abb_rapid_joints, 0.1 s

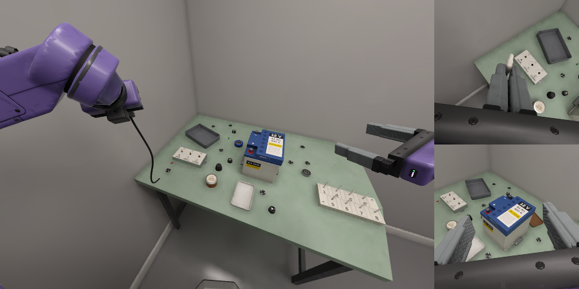R joints 145 113 80 140 78 71 -23, 417 -314 447, 87 39 -31, 47 -85 26, 94. L joints 155 55 68 119 47 120 39, 466 262 475, 66 34 -67, 45 -89 0, 7. Torso joints 792. Base. Camera 134 5 666, 75 4 -66, 6 -100 0
T_ROB_R: MoveAbsJ [145.1,112.7,79.7,140.3,77.6,71.0,-23.1], vmax, fine, tool0;
T_ROB_R: g_MoveTo 94.0;
T_ROB_L: MoveAbsJ [155.2,55.1,67.9,119.4,47.5,120.2,39.3], vmax, fine, tool0;
T_ROB_L: g_MoveTo 6.6;
Set_torso [792.1];
Set_base [0.0,0.0,0.0];

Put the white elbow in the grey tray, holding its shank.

T_ROB_L: g_MoveTo 0.0;
